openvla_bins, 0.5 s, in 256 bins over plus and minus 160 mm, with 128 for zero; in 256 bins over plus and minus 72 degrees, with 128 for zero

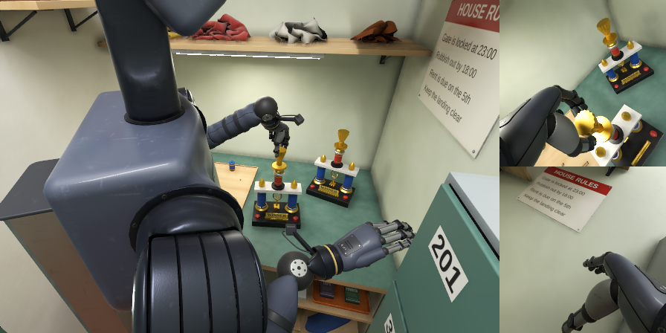R 298 175 570, 82 32 48, 51 -79 -35, 96, tips 15 -12 123, 21 106 124, 4 106 125, -13 107 122, -28 104 102. L 113 -62 956, 2 83 55, -46 50 -74, 47, tips 15 -16 124, 24 -78 125, 7 -78 125, -10 -40 66, -22 -39 59. Base. Camera 1602, -1 -83 -55

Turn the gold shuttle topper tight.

128 128 128 128 128 128 255 128 128 128 128 128 128 128 128 128 128 128 128 128 128 128 128 129 129 128 156 148 104 128 122 127 128 131 128 128 130 128 128 128 128 128 128 128 128 128 128
